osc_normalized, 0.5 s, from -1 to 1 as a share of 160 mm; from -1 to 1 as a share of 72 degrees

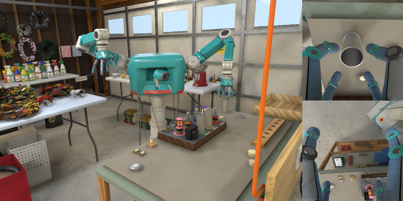R 438 -308 364, 0 0 -100, 0 100 0, 126, tips 0 -73 123, 72 0 123, 0 72 123, -72 0 123. L 226 486 135, 1 0 -100, -9 100 0, 62, tips 0 38 123, 38 0 123, 0 -38 123, -38 0 123. Base. Camera 1766 21 546, -96 -4 -27, -3 100 -4

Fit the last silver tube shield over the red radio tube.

[0.000, 0.000, 0.000, 0.000, 0.000, 0.000, -1.00, 0.000, 0.000, 0.000, 0.000, 0.000, 0.000, 0.000, 0.000, 0.000, 0.000, 0.000, 0.000, 0.003, -0.013, -0.246, 0.000, 0.000, 0.000, 0.29, 0.000, -0.044, 0.000, -0.040, 0.000, 0.000, 0.000, 0.038, 0.000, 0.032, 0.000, 0.000, 0.000, 0.000, 0.000]
